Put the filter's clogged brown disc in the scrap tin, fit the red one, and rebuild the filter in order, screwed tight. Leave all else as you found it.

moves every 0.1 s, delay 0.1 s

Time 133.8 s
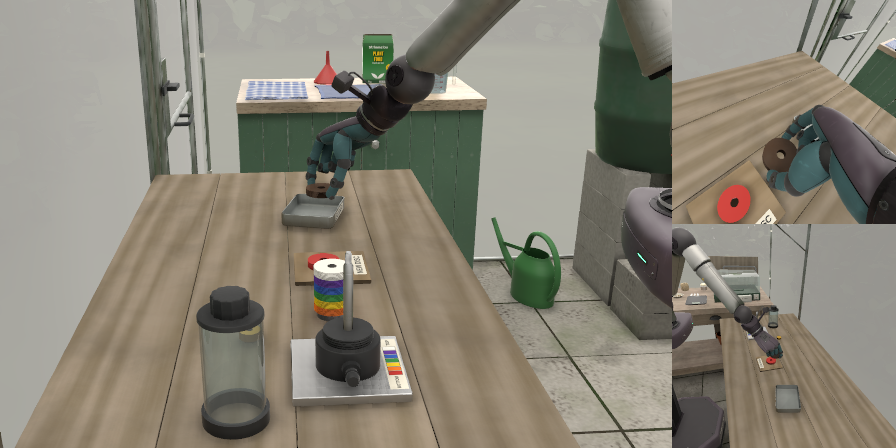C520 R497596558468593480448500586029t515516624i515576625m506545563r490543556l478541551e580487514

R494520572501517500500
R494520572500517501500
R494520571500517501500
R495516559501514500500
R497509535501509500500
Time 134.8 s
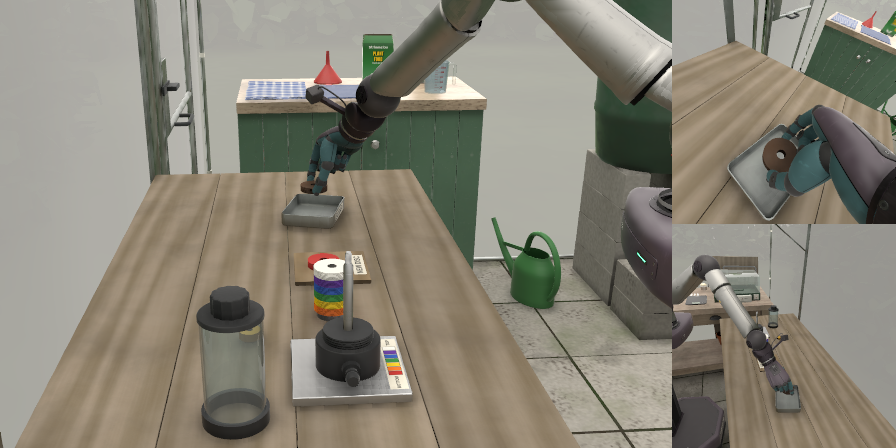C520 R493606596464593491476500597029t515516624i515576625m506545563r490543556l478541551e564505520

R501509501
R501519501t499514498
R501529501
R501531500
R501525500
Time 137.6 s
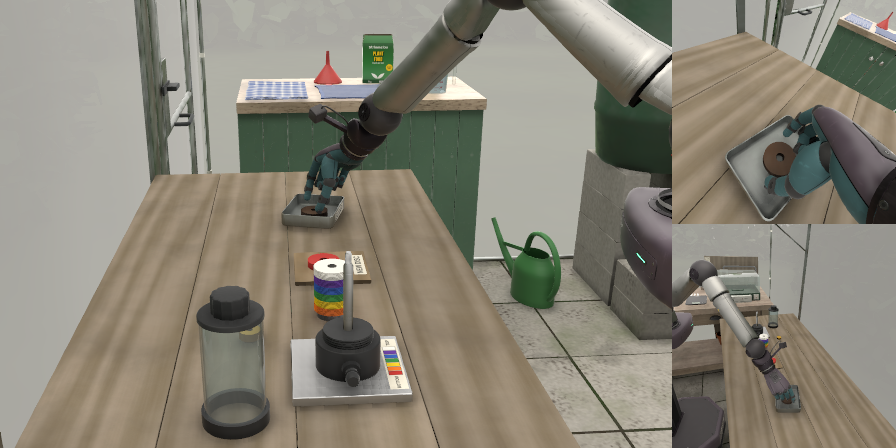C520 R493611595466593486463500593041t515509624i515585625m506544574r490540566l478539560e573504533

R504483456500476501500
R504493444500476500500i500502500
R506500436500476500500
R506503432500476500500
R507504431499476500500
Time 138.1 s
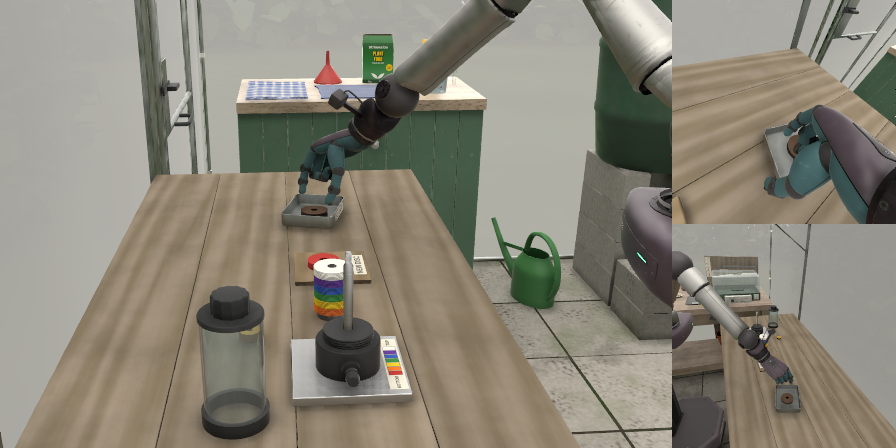C520 R495606574472593475433499574043t515507624i515587625m506544574r490540566l478539560e589498541

R506505431499476500500
R507505431499476500500
R506505430499476500500
R507505430499476500500
R505504443500480500500
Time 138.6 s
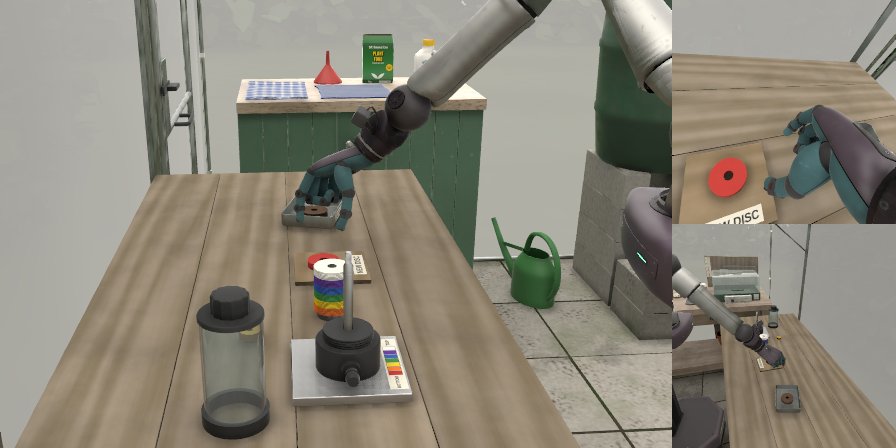C520 R497608544483593467411500546043t515507624i515587625m506544574r490540566l478539560e595500546

R504502465
hold
R502500497499499500500
R501499500
hold
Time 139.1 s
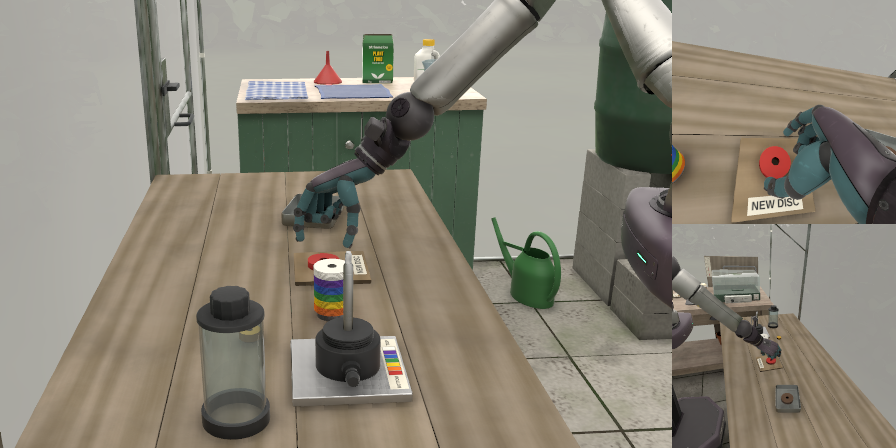C520 R499609533488593465406500533043t515507624i515587625m506544574r490540566l478539560e595500547

hold
R500509499
R500519498
R500525498
R500524499
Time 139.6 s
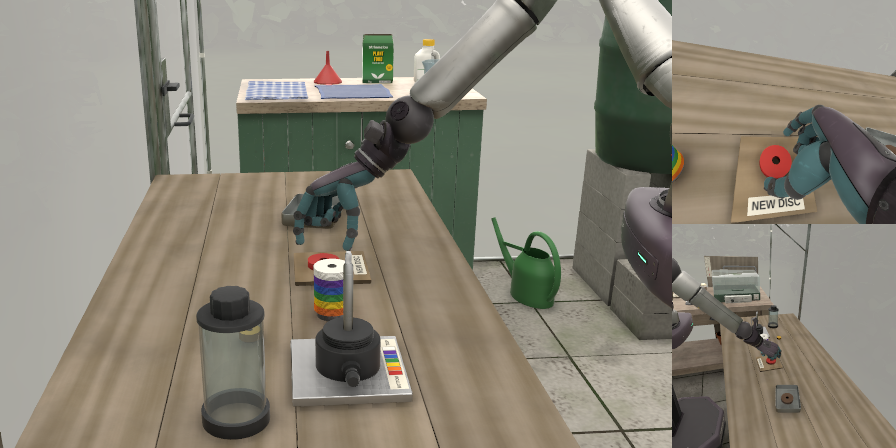C520 R498614532488593464406500533043t515507624i515587625m506544574r490540566l478539560e593504549

R501516500
hold
hold
Rt500505500i500494500
hold
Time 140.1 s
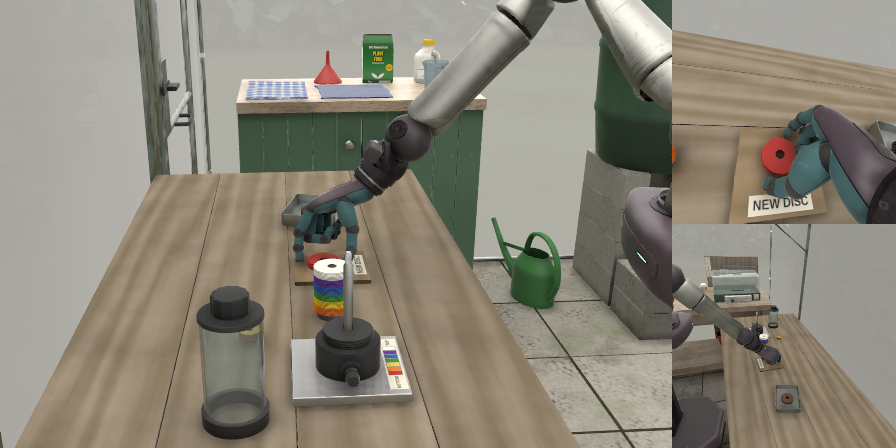C520 R498618532488593464406500533044t515507624i515587625m506544574r490540566l478539560e592507551

R501500499500500501500t500505500
Rt500505500i500495500
Rt499505500i500495500
Ri500495500
Rt499504500i500495500
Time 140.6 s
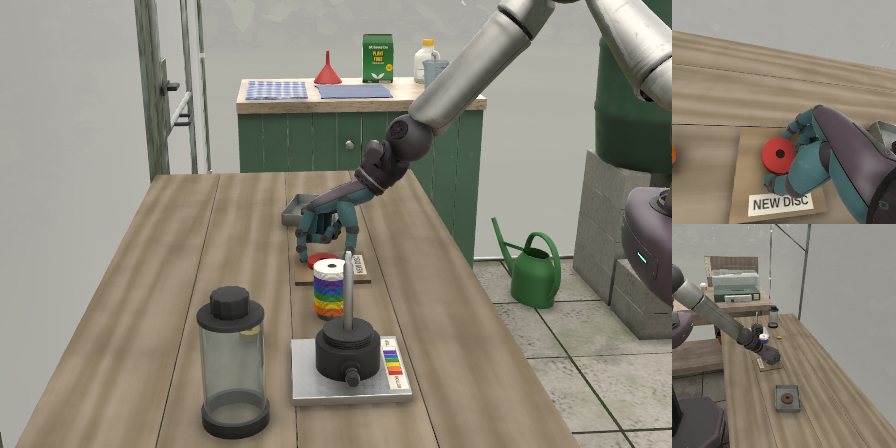C520 R498618532488593464406500533035t516511624i515579625m506544574r490540566l478539560e592507551

Rt499505500i500495500
Ri500495500
Rt499502500i500498500
Rt500508499i501493499m500500498r500500499l500500499
Rt500514499i501488498m500500497r500500497l501500497
Rt500516498i501487497m500500497
Rt500517498i501486497m500500497r500500497l501501497
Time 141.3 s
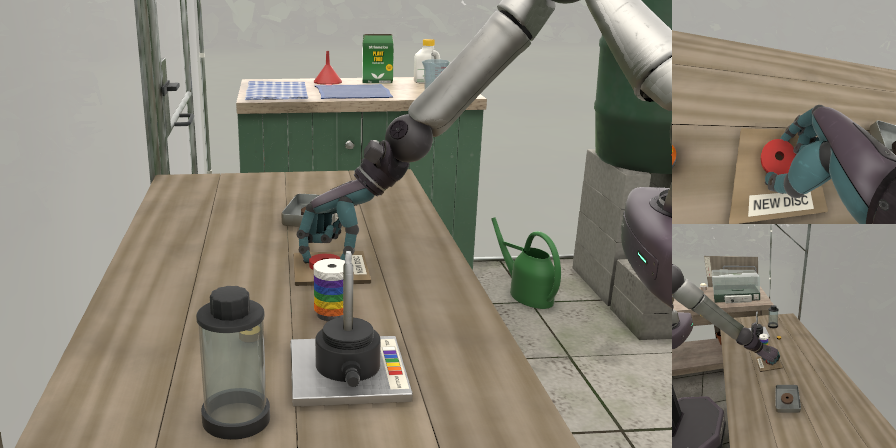C520 R498618532488593464406500533031t516513624i515574625m506544572r490540564l479539557e592507551

Rm500500497r500500497l501501497
Rm500500497
Rm500500497r500500497l500500498
hold
R501498499m500500497r500501497l500500498
R501485499500497500500
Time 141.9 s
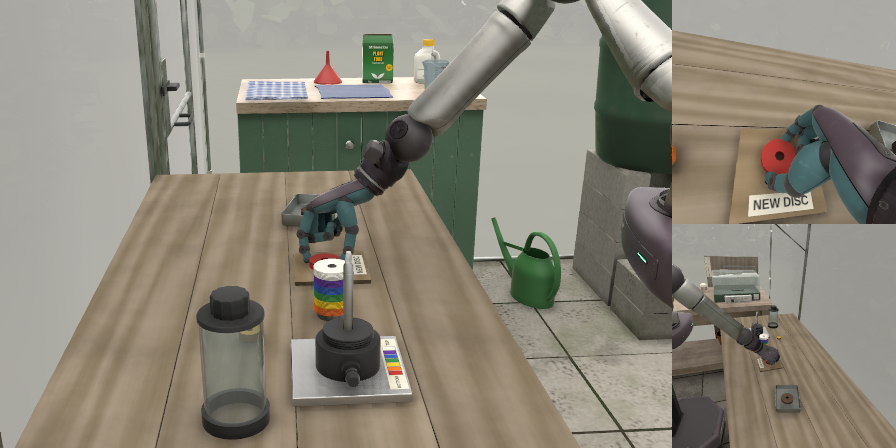C520 R498618532488593464406500533030t516513624i515574625m506544566r490540559l479540553e592507551

R501469498500493500500m500500497r500501498l500501498
R501457493500490500500
R502455484500489500500
R503458469500489501500m500501499r499501499l500501499
R505461455500490500500
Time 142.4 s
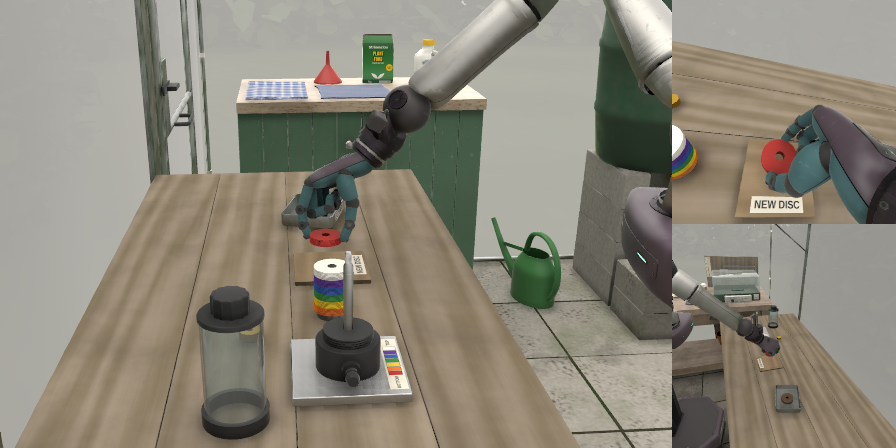C520 R499601526492593463402500519030t515513624i515574625m506545563r490542556l478541551e598499547

R507463443500490500500
R507464436500490500500
R508466433500489500500
R508466432500489500500
R508466433500489500500e502475463
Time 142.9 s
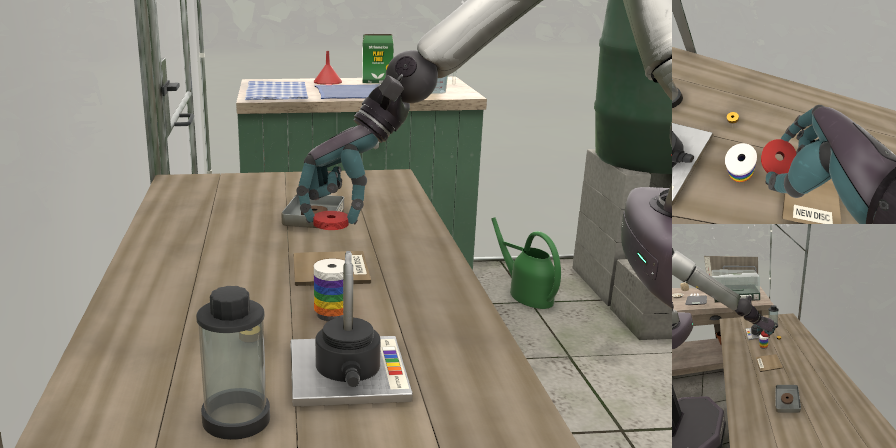C520 R502588501498593463400500505031t515513624i515574625m506545563r490542556l478542551e600487534

R508466433500490500500
R509466432499490500500
R508466433499490500500
R508466434499489500500
R508468435500489500500
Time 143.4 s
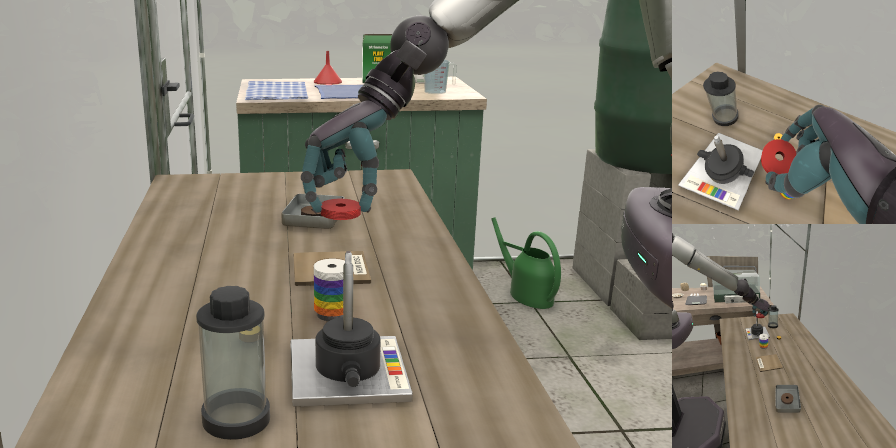C520 R505573472503593463400500490031t515513624i515574625m506545563r490542556l478542551e601478518

R507475441500489500500
R506487450500490500500
R504509467500490500500
R503527481499490500500
R502527493499493500500
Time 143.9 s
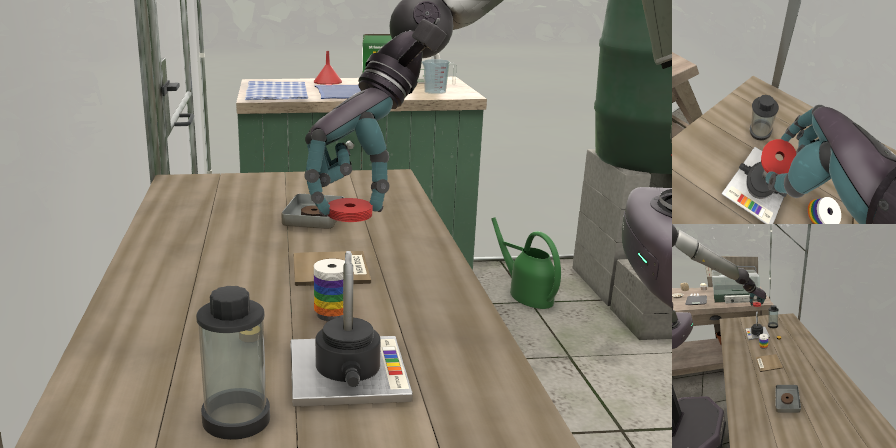C520 R507571453510593464403500475031t515513624i515574625m506545563r490542556l478542551e596478513

R501516498
hold
R502500500
hold
hold
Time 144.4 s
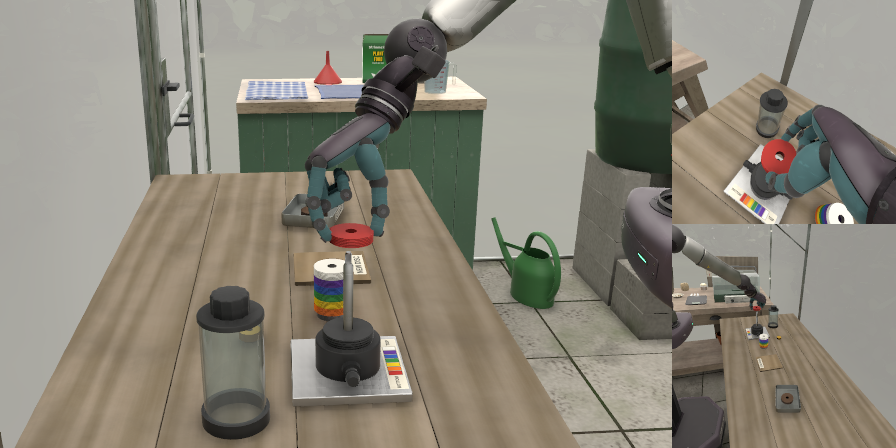C520 R507575452511593464404500472031t515513624i515574625m506545563r490542556l478542551e593480515

hold
R501499501
R501499502
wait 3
R500504500
R499509500
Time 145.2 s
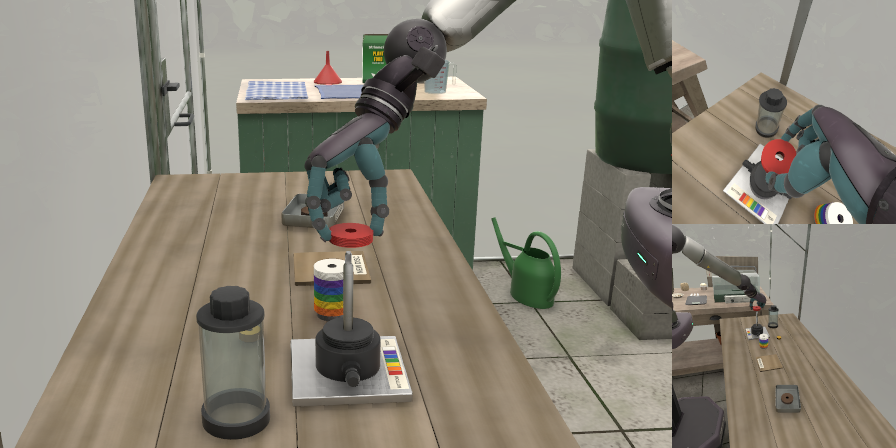C520 R507575453511593464404500472031t515513624i515574625m506545563r490542556l478542551e593480516

R499515500
R500518500
R501522501
R502525501
R502532501
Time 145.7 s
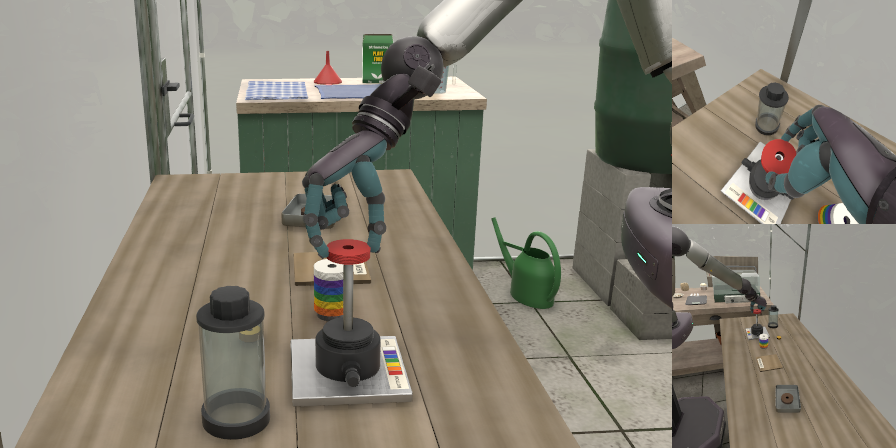C520 R506584453511593464404500472031t515513624i515574625m506545563r490542556l478542551e587484518

R501538500
R501542500
R501542500
R502534500
R502525501
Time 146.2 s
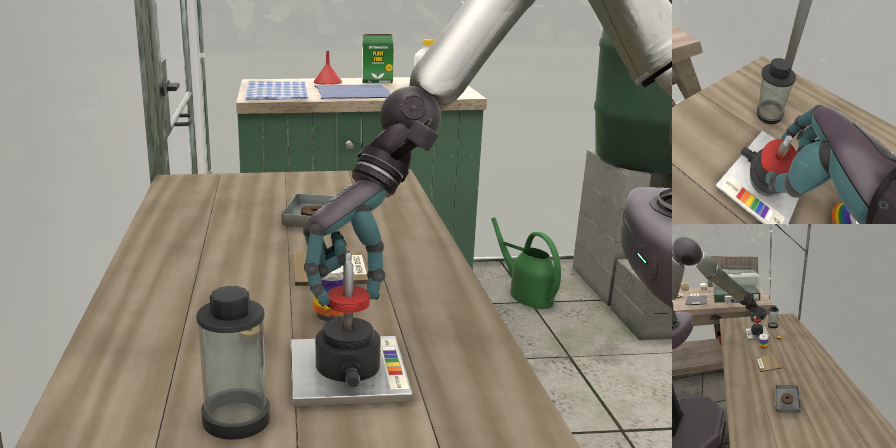C520 R506599452511592464404500472031t515513624i515574625m506545563r490542556l478542551e577493521

R502513501
Rt500512499i501490499r500501500
Rt500504500i500496500
Rt500499500i500501500r500499500
Rt500496500i500502500r500499500
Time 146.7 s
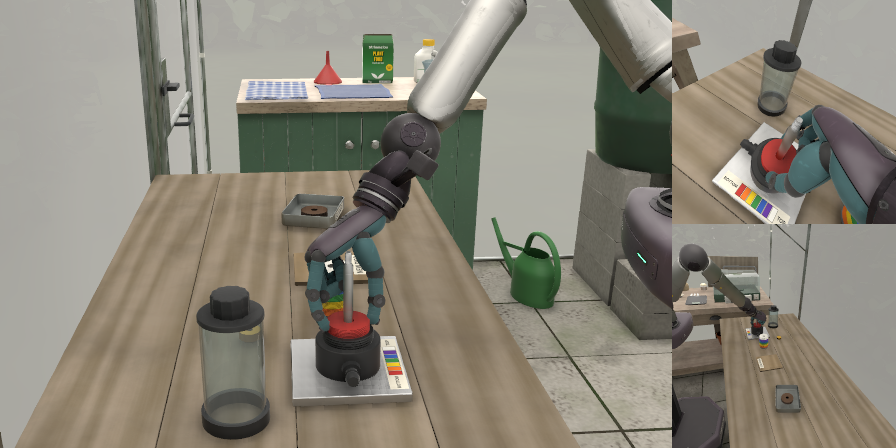C520 R507604452511593464404500472032t515513624i515575625m506545563r490542556l478542551e575495522

Rt500495500i500504500
Rt500491500i500512500m500499505r500500503l500499504
Rt500496500m500499506r500499504l500499503
Ri500507500m500500506r500499507l501498506
Rm500500506l501499503
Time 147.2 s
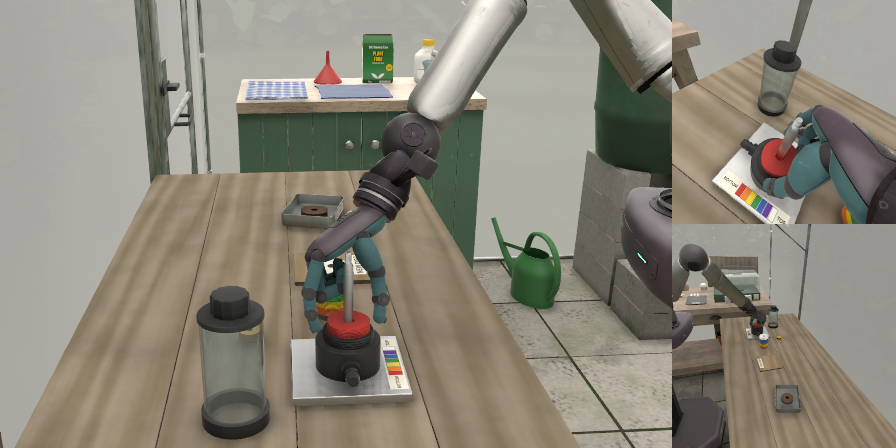C520 R506604452511593464404500472045t515505624i515587625m506544569r490541561l478540555e575495522

Rm500499505r500500504l500500503
Rr500500502l500500502
Rm500500502r500500502
hold
Rl501500501
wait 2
R501481500500502500500
R501463500500504500500
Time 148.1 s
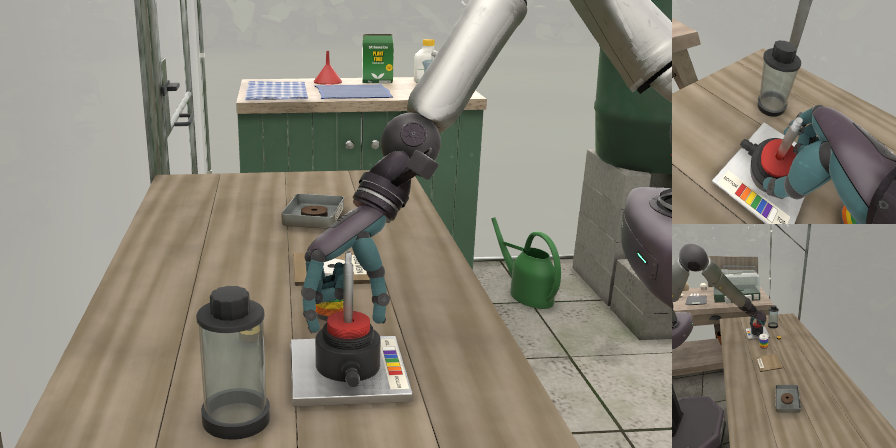C520 R506604453511593464404500472044t515506624i514588625m506544574r490541566l479539559e575494521

R501447500500505500500
R502444500500506500500
R501444501500506500500
R501446502500506500500
R500451506500506500500
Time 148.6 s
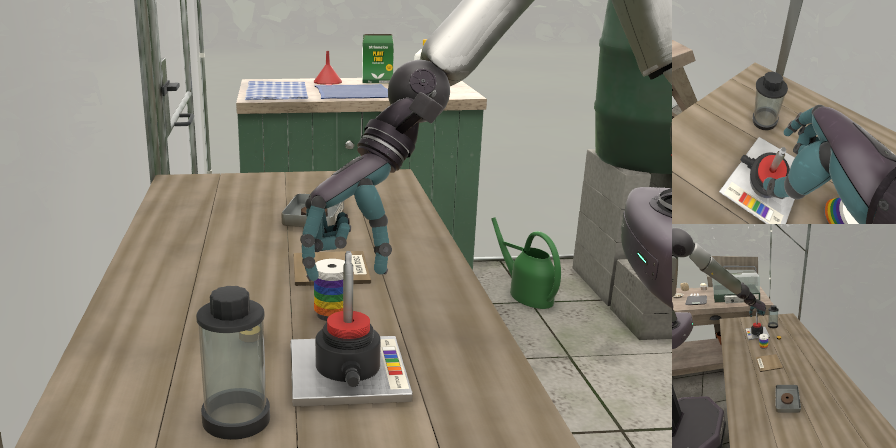C520 R506581453507593463402500481044t515506624i514588626m506544574r490541566l479539559e591480512

R500459511501506501500t500493500i501507500
R499473524502506501500t500482498i501518498
R498487537503506501500
R496503552504506501500t500489499
R495515561504506501500
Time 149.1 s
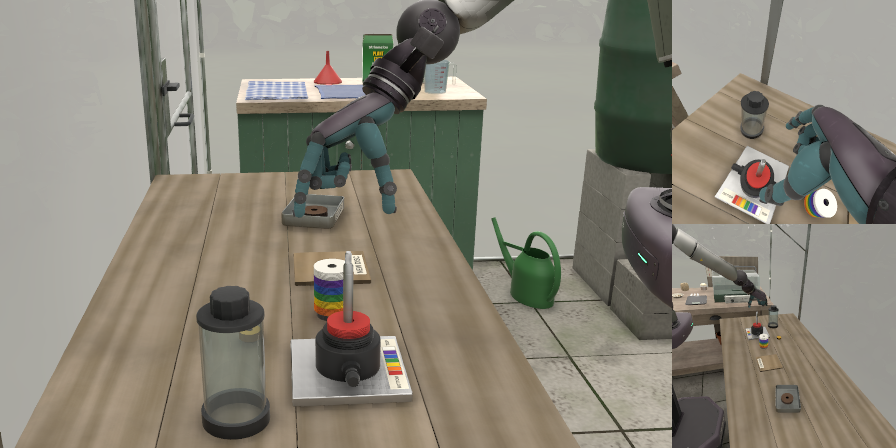C520 R505570461503594465401499489069t515490623i515605624m506544574r490541566l479539559e602475509

R495523566505506502500
R495527564505506502500
R496532555505507501500
R498538542503507501500
R499544525502506500500
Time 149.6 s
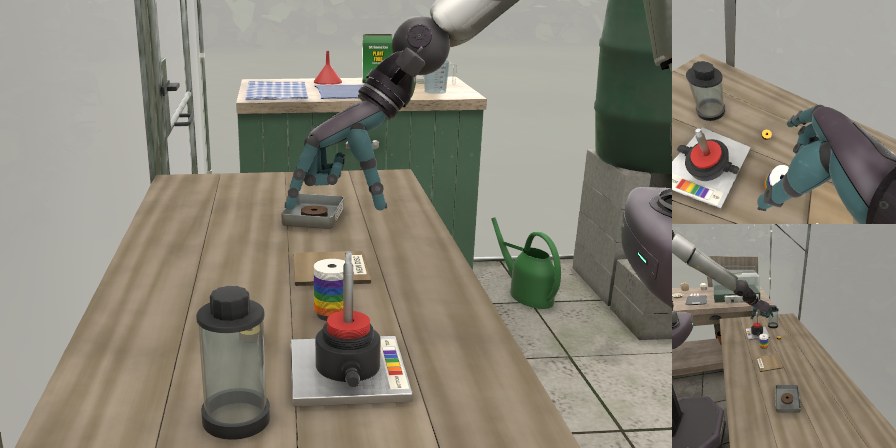C520 R503581487498596471400498498072t515487623i515606624m506544574r490541566l479539559e599479520

R501547512501506501500
R501534503501504500500
R502518500
R501504500
hold
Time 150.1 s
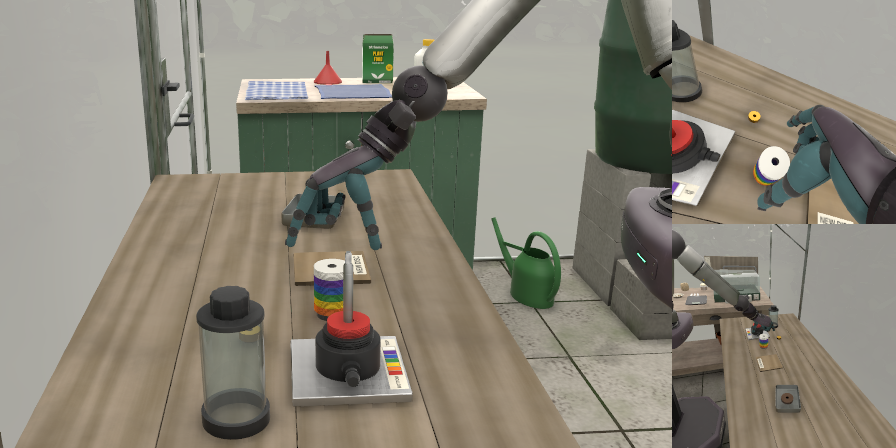C520 R502595492497596472400498504072t515487623i515606624m506544574r490541566l479539559e592484523

hold
hold
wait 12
Ri501500500m500500504r500499501
Ri503500500m499502520r500498512l501498506
Ri504500500m498522541r499509538l501500526
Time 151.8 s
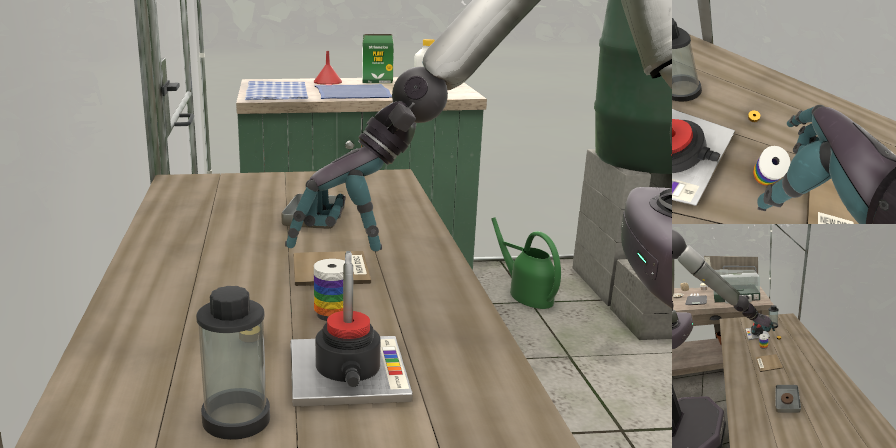C520 R502595492497596473400498504071t515487623i517605624m506543581r490539569l479539561e592484523

Ri504501500m498555544r497544553l497523545
Rm499553528r498561541l491558538
Rm500535509r499550516l492562515
Rm500517500r500528500l497538497
Rr500513498l500515494
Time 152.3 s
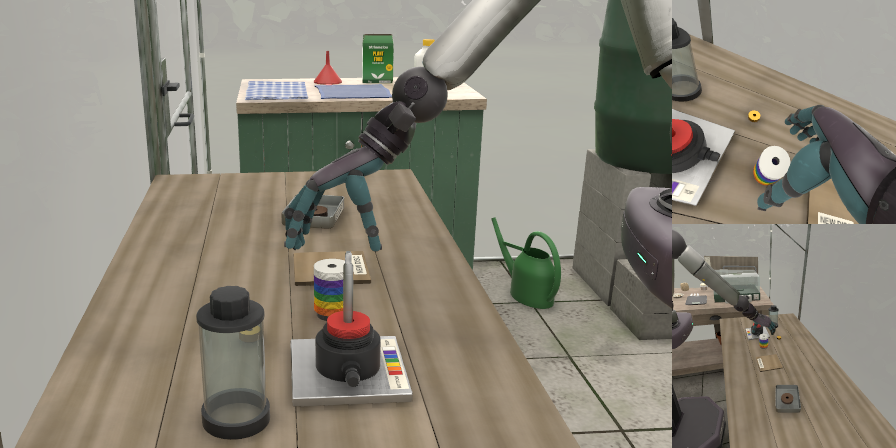C520 R502595492497596473400498504096t515487623i521606624m504604626r488603623l472600605e592484523

Rl500506497
R501504499t500517502i500482502m500489500r500490499l500494503
R501512499
R501523499t500514501m500489500r500490499l501491504
R501532500500500501500t500503500r500496500l501497501
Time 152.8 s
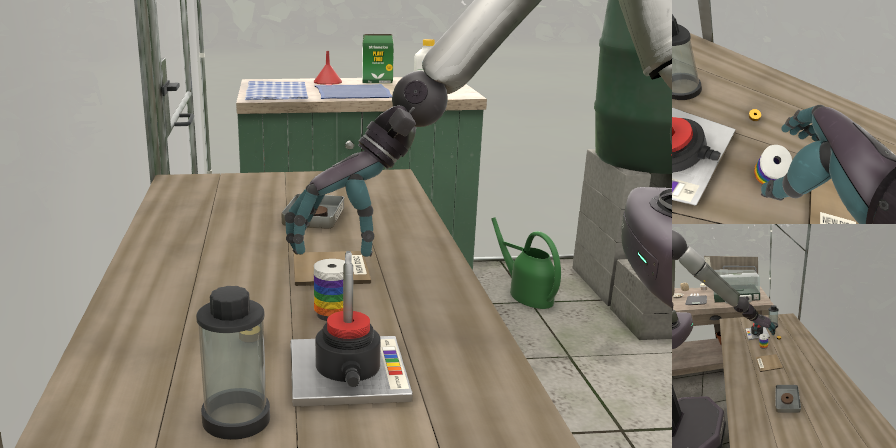C520 R502600492497596473400498504071t515504625i521589626m504593626r488594621l472594607e589486524

R501538500t500502500m500496500r500495500l500498501
R501541500t500499500i500501500m500500499r500495500l500497501
R501538500t500504500i500498500m500500499
R501531500t500501500i500499500m500497500
R501520500t500504500i500498500m500498500
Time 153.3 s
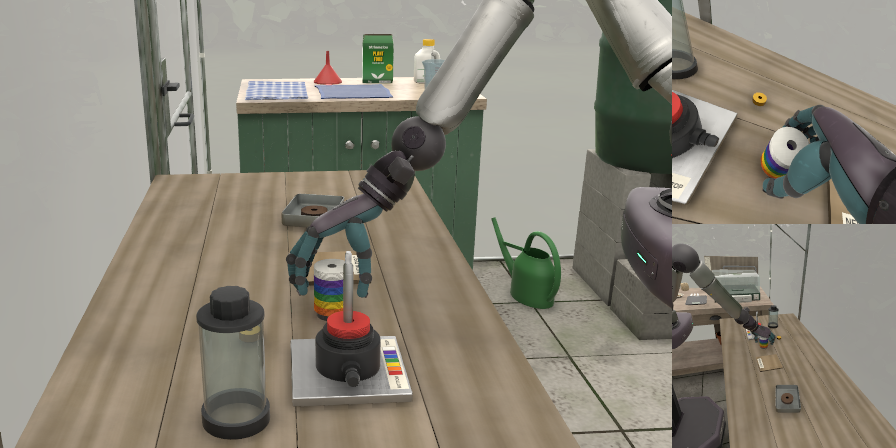C520 R502615492496596473400497504068t515506625i521588626m504591625r488589621l472591608e580497531

R501510500t500499500i500501500m500497501
Rt500505500i500497500m500499500
Rt500498500i500501500m500499500
Rt500502500i500496500m500495500r500495500l500493501
Rt500502500i501496500
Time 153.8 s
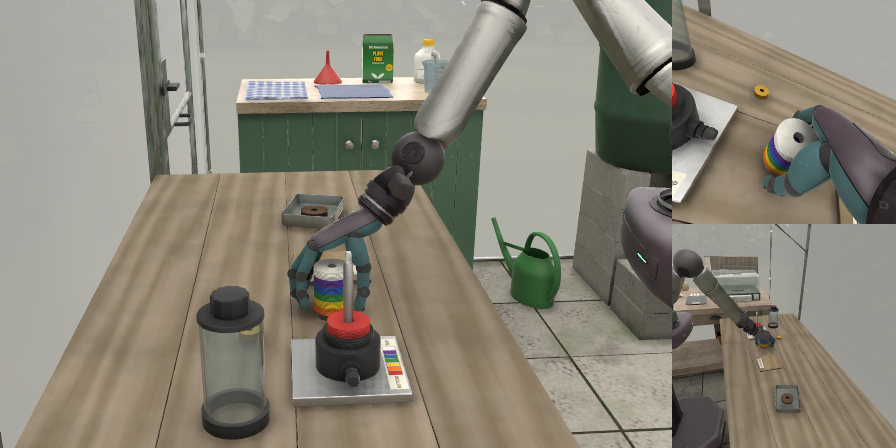C520 R502618492496596473400497504064t515507625i520586626m504588625r488588621l473589609e578499532

Rt500502500m500495500r500495500l500494500
Rt500502500i500496500m500495500r500495500l500496500
Rt500502500i500495500m500495500r500495500l500496500
Ri500495500m500495500r500495500l500495500
Rt500503500i500495500m500495500r500495500l500495500
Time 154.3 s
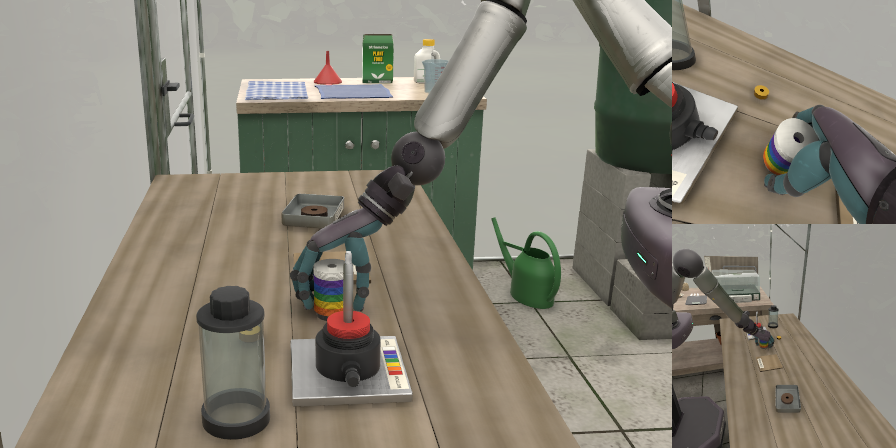C520 R502618492496596473400497504053t515511625i521579626m504579626r488579621l472579609e578499532

Ri500494500m500495500r500495500l500495500
Rt500504500i500494500m500495500r500495500l500495500
Rt500499500i500494500m500494500r500495500l500495500
Rt500504499i500498499m500499499r500495500
Rt500513498i500496499m500499499
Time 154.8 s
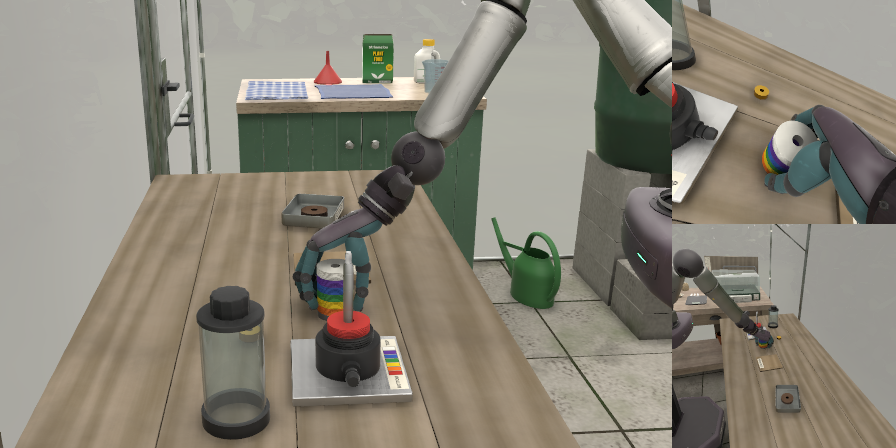C520 R502618492496596473400497504047t515510625i521572626m504574626r488571621l472572609e578499532

Rt501521497i500494498m500499499
Ri499491499m500496499
Rt501518498i499488498m500492499r500497500l500498500
hold
Rm500492498
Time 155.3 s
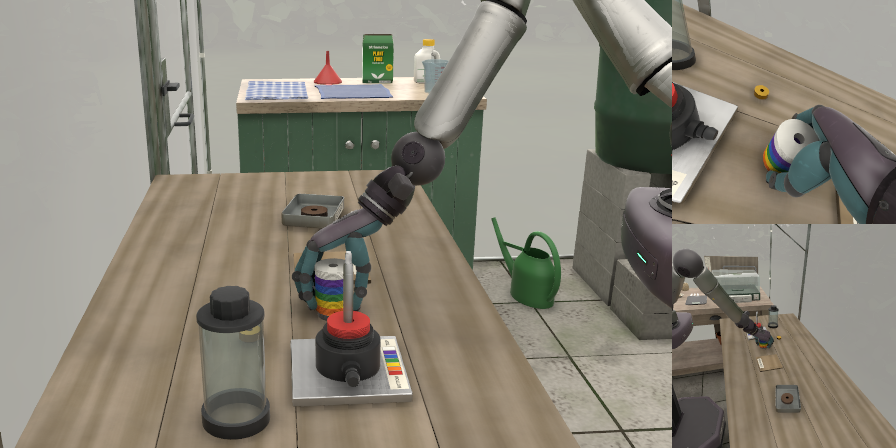C520 R502618492496596473400497504045t515514624i521574626m504575626r488568621l472570609e578499532

Rt501518497
hold
hold
R501484500500498500500
R501469500500496500500
R501456500500495500500
